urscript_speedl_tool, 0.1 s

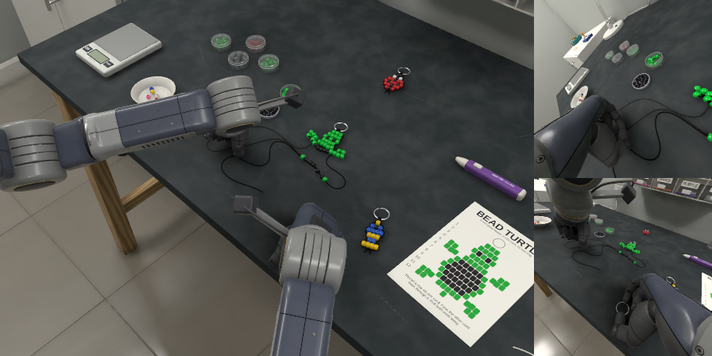R 3 715 495, -36 91 22, 51 0 86, 10, tips 18 28 107, 18 64 108, 6 44 67, -10 40 59, -21 40 54. L -85 717 708, 0 100 1, 29 1 -96, 0, tips 18 -39 105, 20 -50 106, 7 -45 63, -10 -43 56, -22 -42 51. Camera 711, -3 75 66, 100 4 0

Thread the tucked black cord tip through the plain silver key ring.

speedl(in_tool([0.000, 0.000, 0.000, 0.00, 0.00, 0.00]), a=5) # right
rq_move(255) # right
set_thumb([0.000, 0.000, 0.000]) # right
set_index([0.000, 0.000, 0.000]) # right
set_middle([0.000, 0.000, 0.000]) # right
set_ring([0.000, 0.000, 0.000]) # right
set_little([0.000, 0.000, 0.000]) # right
speedl(in_tool([-0.001, -0.001, -0.006, 0.00, 0.00, 0.00]), a=5) # left
rq_move(254) # left
set_thumb([0.000, 0.000, 0.000]) # left
set_index([0.000, 0.000, 0.000]) # left
set_middle([0.000, 0.000, 0.000]) # left
set_ring([0.000, 0.000, 0.000]) # left
set_little([0.000, 0.000, 0.000]) # left
